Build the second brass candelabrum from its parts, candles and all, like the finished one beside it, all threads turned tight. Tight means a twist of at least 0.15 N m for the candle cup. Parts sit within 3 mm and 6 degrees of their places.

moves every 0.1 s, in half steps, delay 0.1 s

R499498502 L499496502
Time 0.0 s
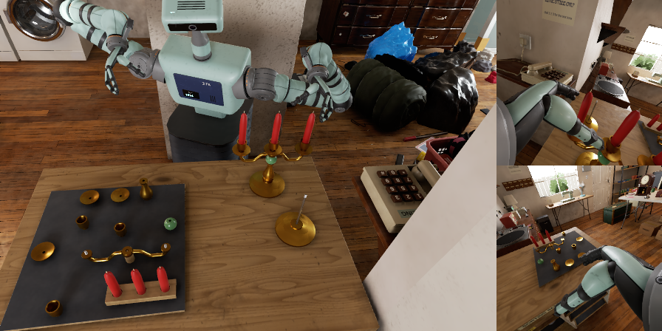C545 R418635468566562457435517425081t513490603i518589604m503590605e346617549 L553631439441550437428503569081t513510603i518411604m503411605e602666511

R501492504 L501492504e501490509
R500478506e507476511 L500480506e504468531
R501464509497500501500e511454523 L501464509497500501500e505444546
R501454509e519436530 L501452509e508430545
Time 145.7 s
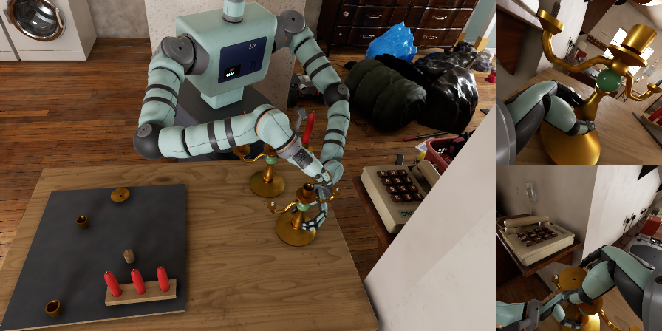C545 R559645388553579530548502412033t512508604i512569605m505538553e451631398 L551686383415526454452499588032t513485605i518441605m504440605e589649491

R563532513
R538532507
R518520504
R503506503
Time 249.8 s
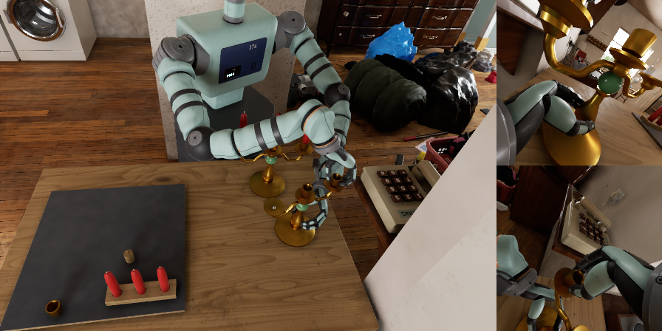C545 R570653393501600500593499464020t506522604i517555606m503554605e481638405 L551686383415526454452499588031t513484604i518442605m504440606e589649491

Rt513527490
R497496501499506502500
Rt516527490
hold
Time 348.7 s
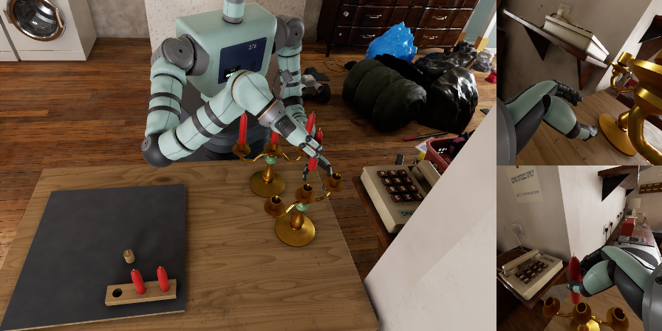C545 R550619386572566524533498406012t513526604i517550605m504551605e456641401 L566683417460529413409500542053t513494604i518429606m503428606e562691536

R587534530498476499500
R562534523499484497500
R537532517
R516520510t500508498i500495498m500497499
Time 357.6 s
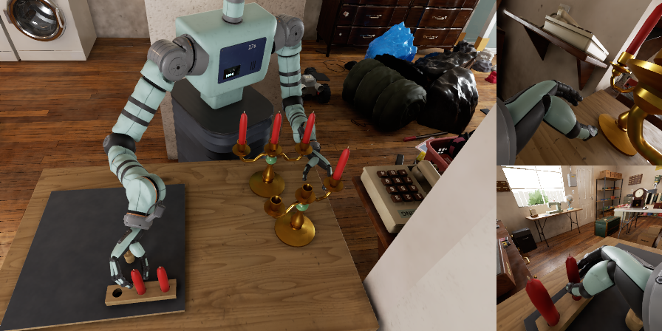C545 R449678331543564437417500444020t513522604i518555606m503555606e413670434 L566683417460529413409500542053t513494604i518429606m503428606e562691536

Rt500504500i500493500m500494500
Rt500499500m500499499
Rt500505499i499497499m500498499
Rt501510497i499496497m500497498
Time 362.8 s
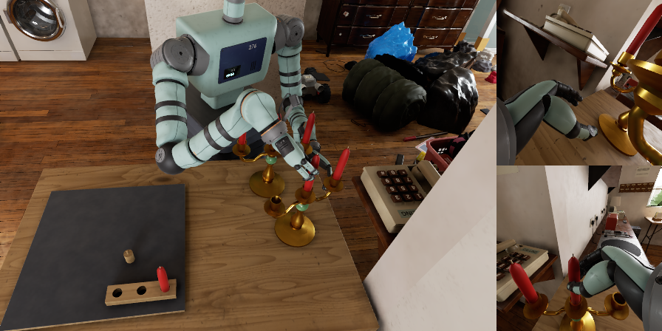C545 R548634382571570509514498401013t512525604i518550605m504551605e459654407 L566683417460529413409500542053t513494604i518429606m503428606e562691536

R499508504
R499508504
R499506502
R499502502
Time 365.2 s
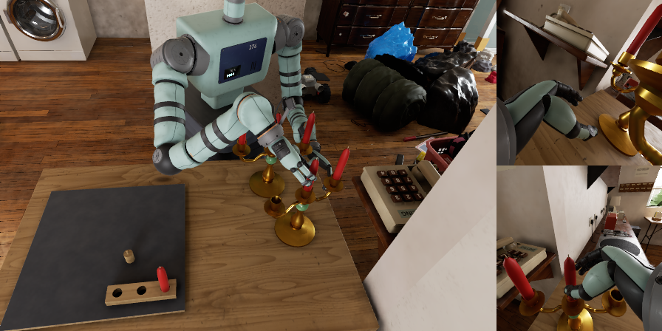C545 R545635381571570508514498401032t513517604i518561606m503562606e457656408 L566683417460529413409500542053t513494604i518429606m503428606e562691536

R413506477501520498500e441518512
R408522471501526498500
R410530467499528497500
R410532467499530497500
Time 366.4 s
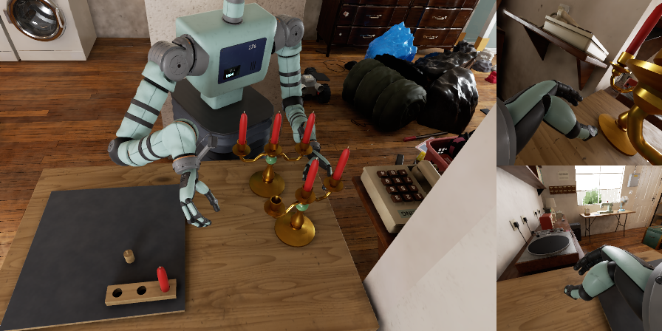C545 R487654358566566464454498411032t513517604i518561606m503562606e419669427 L566683417460529413409500542053t513494604i518429606m503428606e562691536

R410536467501532498500
R412534468499532497500e476508534
R414534467498532499500
R419538464498530499500
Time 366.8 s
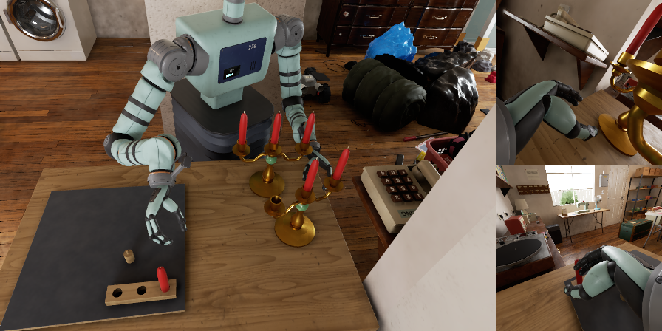C545 R467662350558565450435499424032t513517604i518561606m503562606e413671435 L566683417460529413409500542053t513494604i518429606m503428606e562691536

R432544464499526497500
R464542471501518498500
R493536478500508500500e510506497
R504520489e506500496
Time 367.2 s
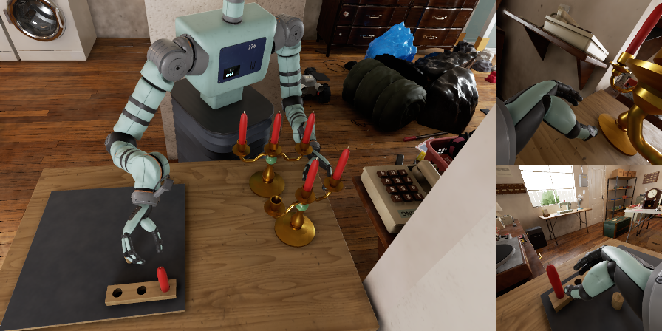C545 R455671342550564441424500435032t513517604i518561606m503562606e412673439 L566683417460529413409500542053t513494604i518429606m503428606e562691536

Re503500497
hold
hold
R501496503
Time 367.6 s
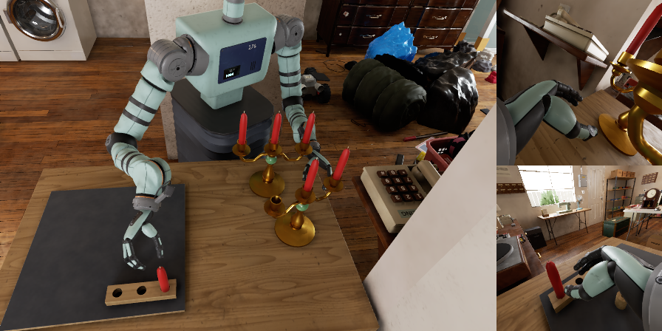C545 R456673341549564441423500436032t513517604i518561606m503562606e412674439 L566683417460529413409500542053t513494604i518429606m503428606e562691536

hold
hold
R503496503
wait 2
R499496502
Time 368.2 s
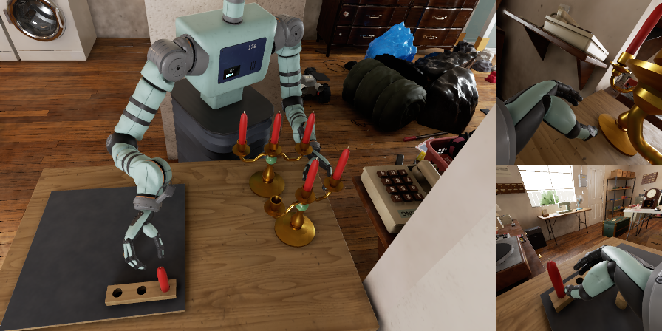C545 R456673341549564441423500436032t513517604i518561606m503562606e413674439 L566683417460529413409500542053t513494604i518429606m503428606e562691536

hold
R506500496500502500500
R517506482
R524510474
R524510472
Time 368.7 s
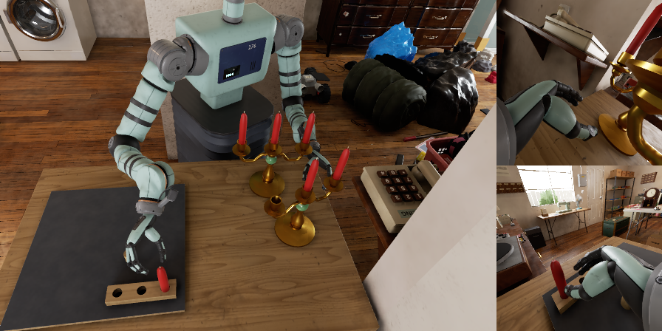C545 R458675338549564441423500436032t513517604i518561606m503562606e415674437 L566683417460529413409500542053t513494604i518429606m503428606e562691536

R521508475e518494479
R517506482e513494481
R510502491
R505498498
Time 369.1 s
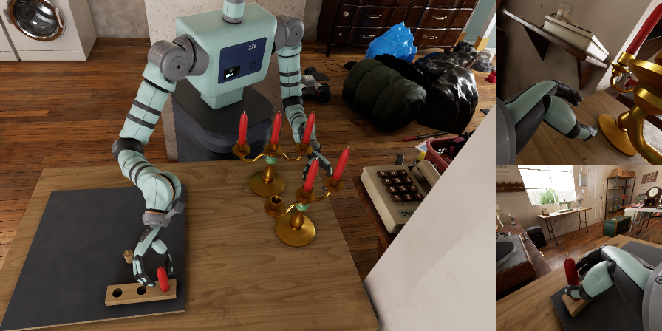C545 R462677333549564441423500436032t513517604i518561606m503562606e419673433 L566683417460529413409500542053t513494604i518429606m503428606e562691536

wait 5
R499496504
hold
hold
hold
Rt500505500i500494500m500494500
hold
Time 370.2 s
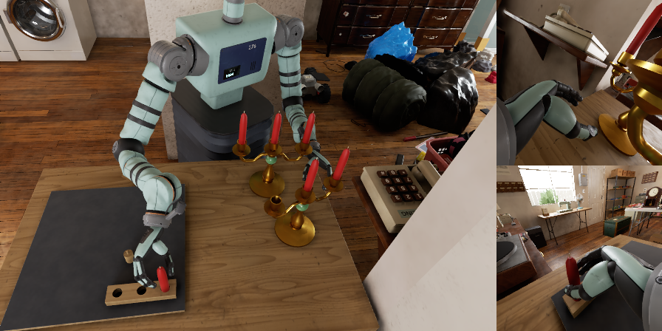C545 R463677332549564441423500436032t513517604i518561606m503562606e420673432 L566683417460529413409500542053t513494604i518429606m503428606e562691536

Ri500494500m500494500
Rt500504500i500494499m500494499
Rt500504500i500494500m500494500
Ri500495500m500494500
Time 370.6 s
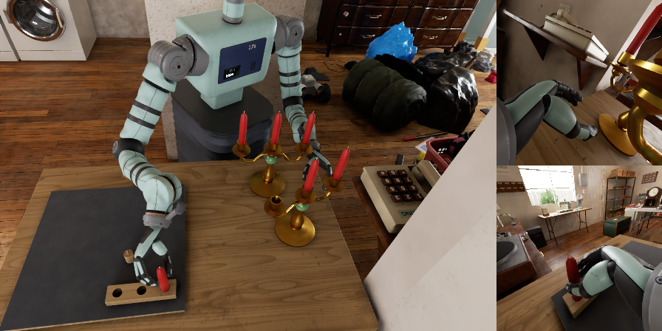C545 R463677332549564441423500436020t513522604i518555605m503555606e420673432 L566683417460529413409500542053t513494604i518429606m503428606e562691536

Rt500504500i500496500m500495500
Rt500499500i500494500m500500499
Rt500504499i499498499m500498499
Rt500508497i499496498m500497498
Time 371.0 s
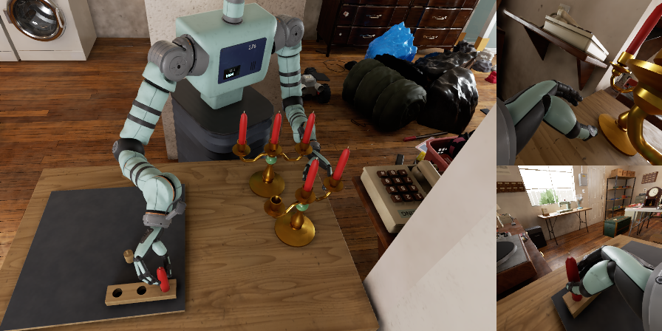C545 R463677332549564441423500436015t513523605i518550606m503551606e420673432 L566683417460529413409500542053t513494604i518429606m503428606e562691536

Rt501510498
Rm500497499
Rt501507499i500496499
hold
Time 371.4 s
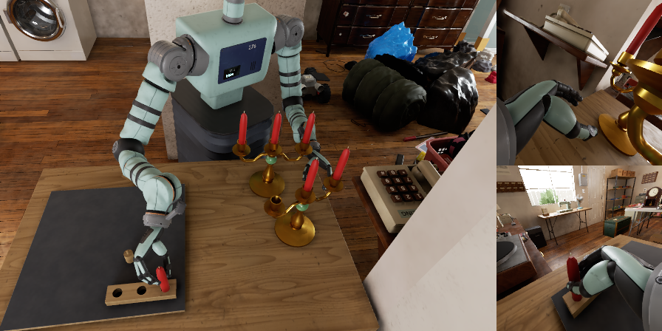C545 R463677332549564441423500436013t513525604i518550605m503551605e420673432 L566683417460529413409500542053t513494604i518429606m503428606e562691536

Rt500507498
hold
hold
R499482502
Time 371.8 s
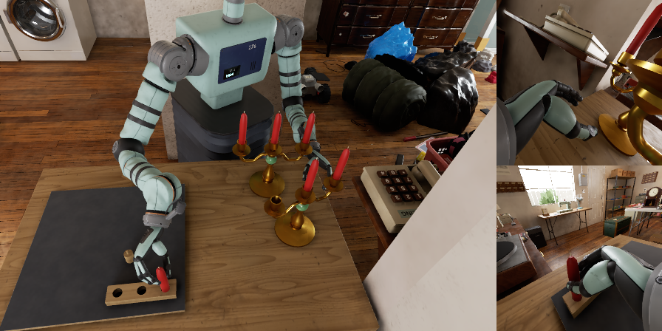C545 R463677332549564441423500436013t513525604i518550605m503551605e420673432 L566683417460529413409500542053t513494604i518429606m503428606e562691536

R499466502
R501450504
R508438507
R535434522500492500500t501508498i499495498m500496498e511488480
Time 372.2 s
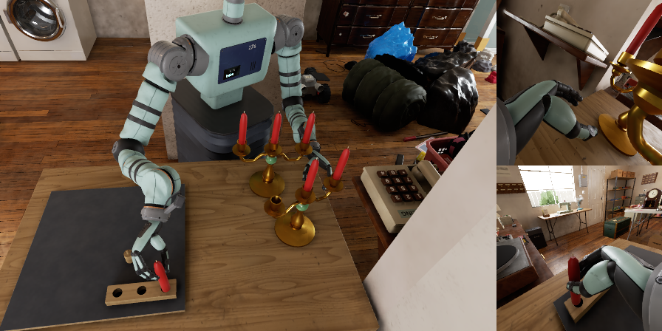C545 R463670333549564441423500436013t513525604i518550605m503551605e420672430 L566683417460529413409500542053t513494604i518429606m503428606e562691536

R561438538499484502500t501509498i499494498
R576440545499480502500t501510497m500495498
R579442548500478500500i500494498
R581444549500478500500m501496499e536494476
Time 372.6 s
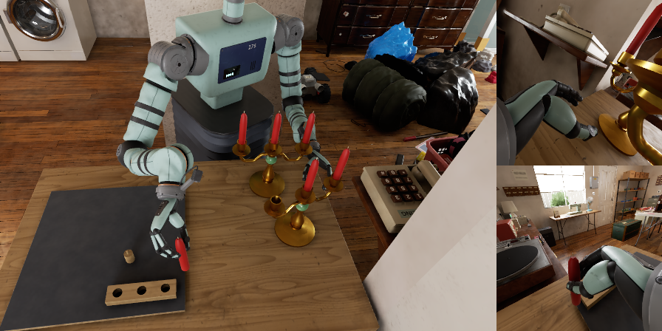C545 R476657340555564447431499428012t513525604i517550605m503551605e425671426 L566683417460529413409500542053t513494604i518429606m503428606e562691536

R581444549500478500500e539492473
R581442549500478500500e548490472
R579442548499478502500e554488472
R581444549499478502500t500508498e560486472
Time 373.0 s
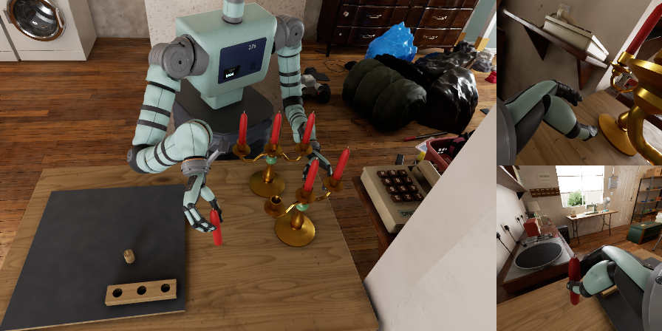C545 R494645351562565456443499418012t513525604i518550605m504551606e434670421 L566683417460529413409500542053t513494604i518429606m503428606e562691536

R581444549500480500500t500506499i500496499e564484473
R579442548498480499500
R579444548500478500500
R579448548500478500500t501508498i499495498
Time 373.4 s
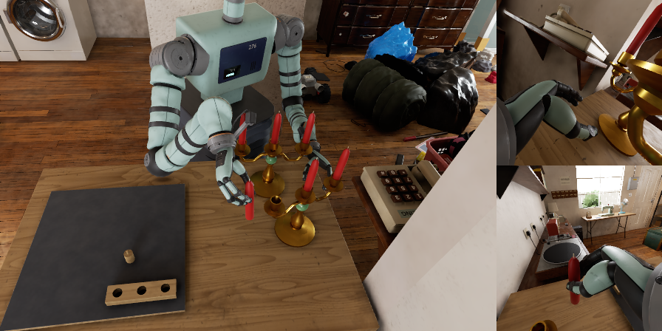C545 R512634361568565466457498410013t513524604i518549605m504551605e449666415 L566683417460529413409500542053t513494604i518429606m503428606e562691536

R574458544500482500500
R556486534500488500500t501509497e535490495
R535512522500494500500t501508498i500496499
R514514513t501507498
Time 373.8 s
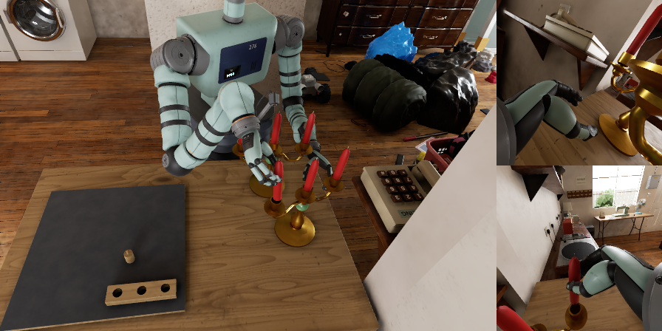C545 R526629370571565474467497406013t513525604i518549605m504550605e462662413 L566683417460529413409500542053t513494604i518429606m503428606e562691536

Ri500496499
hold
hold
hold
R499498502503500510500
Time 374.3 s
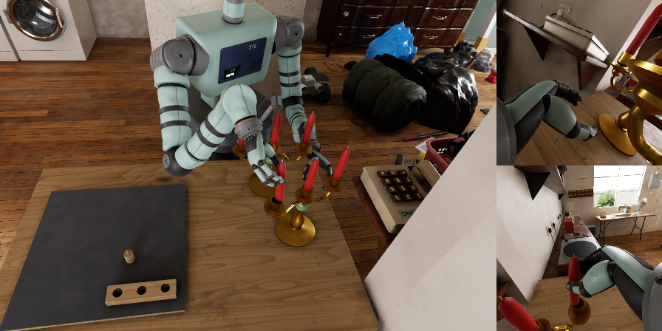C545 R527630371571565474468498405013t513525604i518549605m504550605e462663414 L566683417460529413409500542053t513494604i518429606m503428606e562691536

R500500500507500517500
R501500503506500513500
R501502503
R499504502499500502500
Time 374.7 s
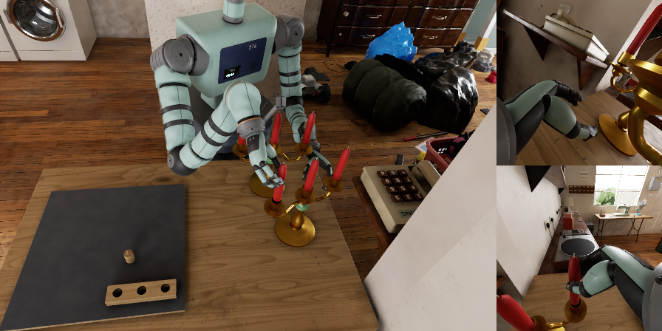C545 R527631371566572477468499405013t513525604i518549605m504550605e466662414 L566683417460529413409500542053t513494604i518429606m503428606e562691536

R497506503
R497506503
R499506502
R501506503
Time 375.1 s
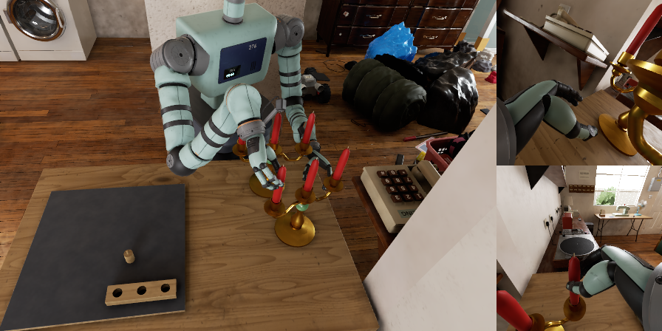C545 R527633370565572477468498405013t513525604i518549605m504550605e465663414 L566683417460529413409500542053t513494604i518429606m503428606e562691536

R501506504
R499506504
R499506502
R499508502
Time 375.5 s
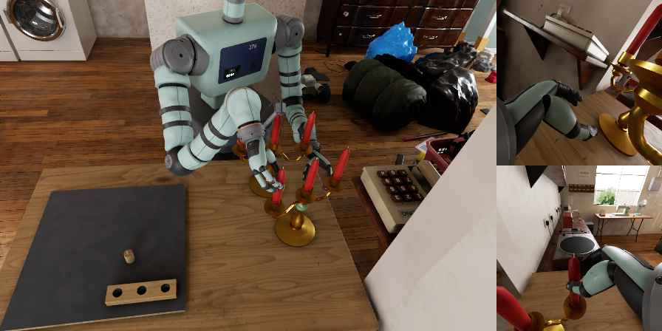C545 R527635370565572477468498405013t513525604i518549605m504550605e463664415 L566683417460529413409500542053t513494604i518429606m503428606e562691536

R499506504
R499502504
hold
hold
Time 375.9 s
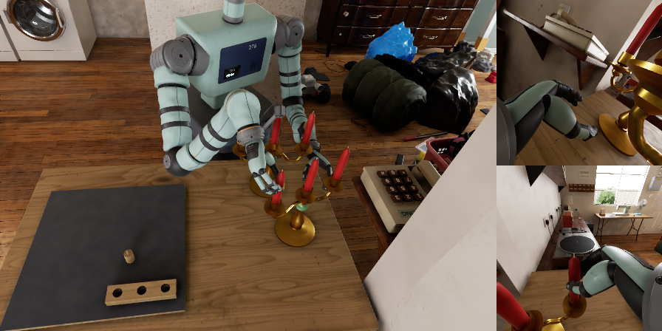C545 R527637371565572477468498405013t513525604i518549605m504550605e462665415 L566683417460529413409500542053t513494604i518429606m503428606e562691536

hold
Rt500503499i500498499m500498499
Rt499500500i500499500m500499500
Rt500499500i500501500m500501500
Rt500499500i500502500m500502500
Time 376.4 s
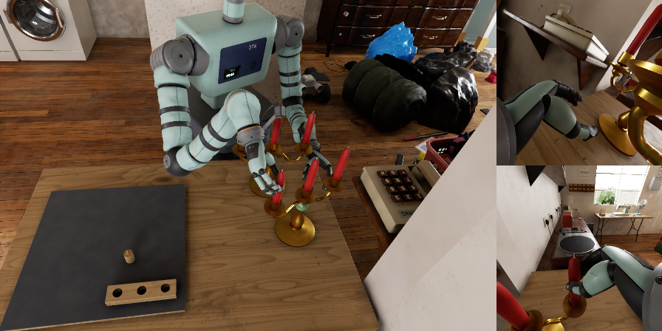C545 R527637371565572477468498405014t513523604i518550605m504551606e462665415 L566683417460529413409500542053t513494604i518429606m503428606e562691536

Rt500498500i500503500m500503500
Rt500497500i500503500m500503500
Rt500493500i500510500m500510500
Rt500495500
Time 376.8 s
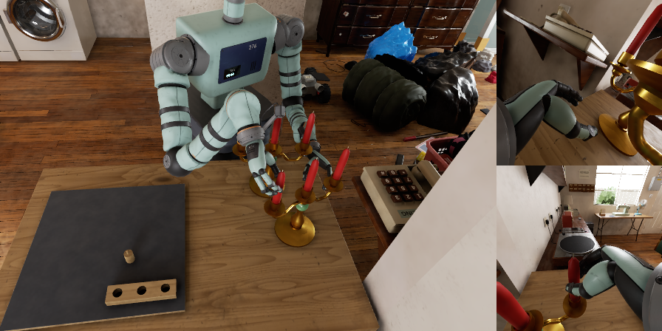C545 R527637371565572477468498405020t512521604i518553605m504554606e462665415 L566683417460529413409500542053t513494604i518429606m503428606e562691536

Rt500497500
Rm500502500
hold
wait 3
R487482506
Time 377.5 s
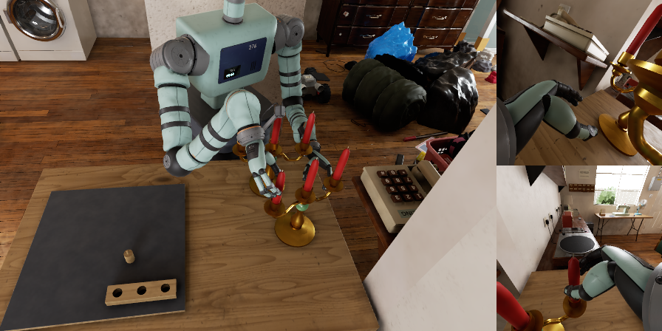C545 R527637371565572477468498405032t512517604i518561605m504562606e462665415 L566683417460529413409500542053t513494604i518429606m503428606e562691536

R473466512e506492496
R460454524e515494499
R450450534
R450456536500500500500e521496501
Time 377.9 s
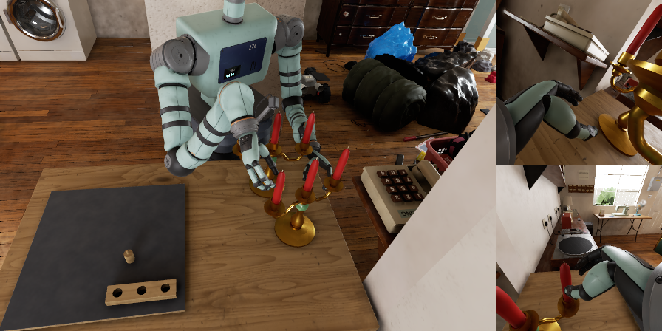C545 R522631373565572477468498405032t512517604i518561605m504562606e464664415 L566683417460529413409500542053t513494604i518429606m503428606e562691536

R456464536e428458457
R461472533e372428435
R463482528e385428452
R474488521e426448475
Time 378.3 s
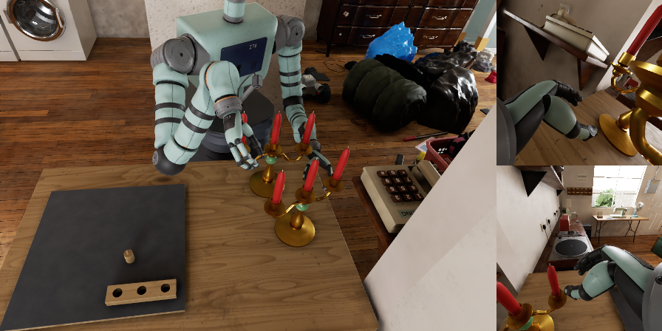C545 R512624380565572476468498405032t512517604i518561605m504562606e453656408 L566683417460529413409500542053t513494604i518429606m503428606e562691536

R489492513e468474489
R500494506e494494498
Re502500501
hold
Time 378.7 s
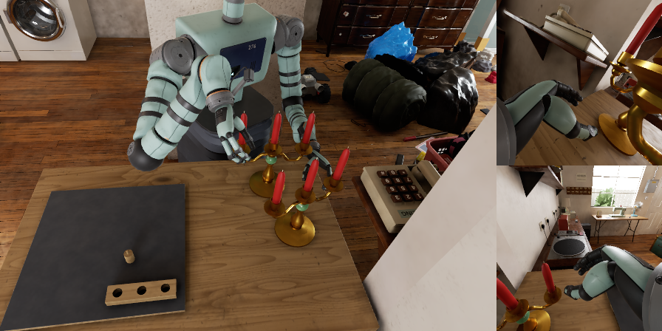C545 R509623382565572477468498405032t512517604i518561605m504562606e443649405 L566683417460529413409500542053t513494604i518429606m503428606e562691536

hold
hold
hold
hold
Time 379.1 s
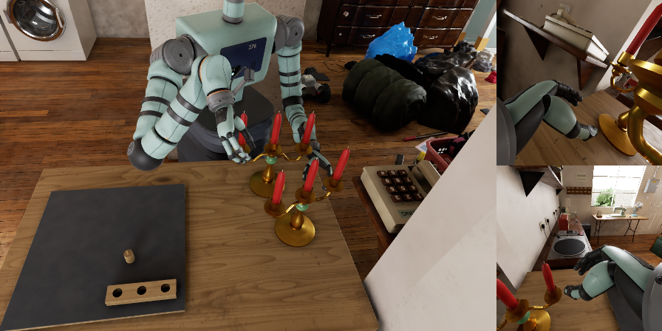C545 R509622382565572477468498405032t512517604i518561605m504562606e443649405 L566683417460529413409500542053t513494604i518429606m503428606e562691536

hold
hold
hold
hold
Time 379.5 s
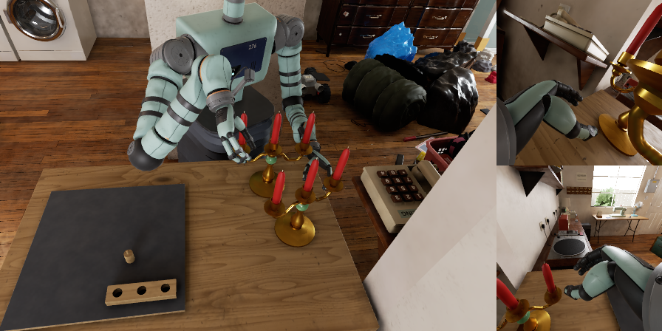C545 R509622382565572477468498405032t512517604i518561605m504562606e443649405 L566683417460529413409500542053t513494604i518429606m503428606e562691536

hold
hold
hold
hold
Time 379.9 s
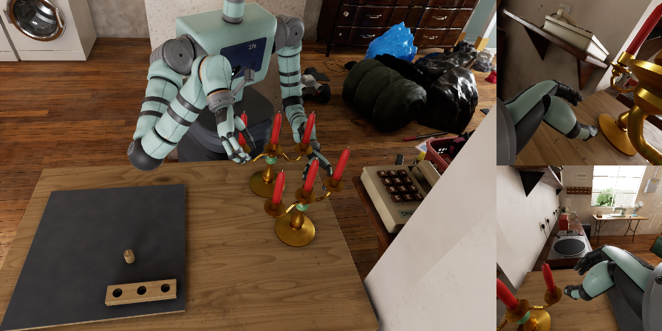C545 R509622382565572477468498405032t512517604i518561605m504562606e443649405 L566683417460529413409500542053t513494604i518429606m503428606e562691536

done
